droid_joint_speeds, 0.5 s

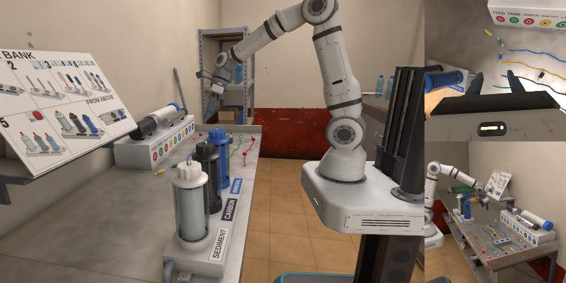R joints 26 11 109 29 52 129, 545 -144 214, 35 26 -90, 17 -96 -21, 54. Torso joints 495. Base. Camera 431 832 413, 9 -95 -30, -100 -9 -3

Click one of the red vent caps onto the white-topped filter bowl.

[0.37, 0.31, -0.13, 0.43, -0.28, -0.38, 0.56, 0.000, 0.000, 0.000, 0.000]
